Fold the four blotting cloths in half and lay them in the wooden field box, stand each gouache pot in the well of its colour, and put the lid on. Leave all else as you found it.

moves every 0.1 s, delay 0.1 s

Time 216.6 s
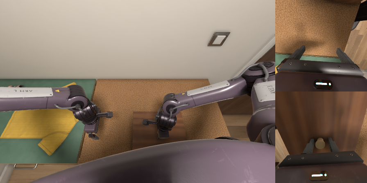C557 R531684297500600500500500600048e594574306 L448669301500600500499500400110e393554278

hold
R501496498500500500540
R501489497500500500540
R502478499500500500540
R505471499500500500540
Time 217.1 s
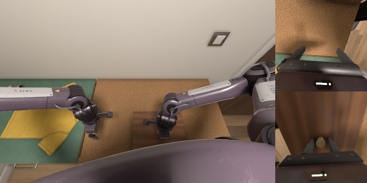C557 R531680297500600500500500600052e596572305 L448669301500600500499500400110e393554278

R514472499500500501540
R526478499500500502536
R532485499500500503500
R535491499500500505500
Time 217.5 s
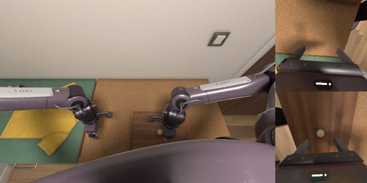C557 R539669297498600500500500600095e610564296 L448669301500600500499500400110e393554278

R536495499500500506500
R536497499500500506500
R536498499500500506500
R536500500501500505500
